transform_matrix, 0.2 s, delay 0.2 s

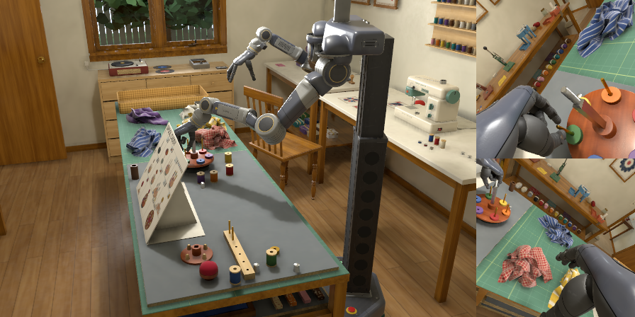R 440 -364 317, 0 0 -100, 97 26 0, 96, tips 15 -12 123, 21 106 124, 4 106 125, -13 107 122, -28 104 102. L 659 63 123, 7 -1 -100, -98 18 -7, 3, tips 15 -34 124, 16 -59 125, 7 -43 70, -10 -41 62, -21 -40 56. Base. Camera 300 1837 841, 7 -92 -39, -100 -7 -2
right matrix: -0.260 0.965 -0.002 0.440 0.965 0.260 0.002 -0.364 0.002 -0.002 -1.000 0.317; gripper: 0.096; thumb: 0.015 -0.012 0.123; index: 0.021 0.106 0.124; middle: 0.004 0.106 0.125; ring: -0.013 0.107 0.122; little: -0.028 0.104 0.102
left matrix: -0.184 -0.981 0.066 0.659 -0.983 0.183 -0.011 0.063 -0.001 -0.067 -0.998 0.123; gripper: 0.003; thumb: 0.015 -0.034 0.124; index: 0.016 -0.059 0.125; middle: 0.007 -0.043 0.070; ring: -0.010 -0.041 0.062; little: -0.021 -0.040 0.056
base: 0.000 0.000 0.000

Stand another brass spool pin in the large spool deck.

right matrix: -0.260 0.965 -0.002 0.439 0.965 0.260 0.001 -0.364 0.001 -0.002 -1.000 0.318
left matrix: -0.184 -0.981 0.066 0.651 -0.983 0.184 -0.011 0.079 -0.001 -0.067 -0.998 0.145; gripper: 0.008; thumb: 0.015 -0.030 0.124; index: 0.015 -0.063 0.126; middle: 0.006 -0.043 0.073; ring: -0.010 -0.040 0.065; little: -0.021 -0.039 0.058
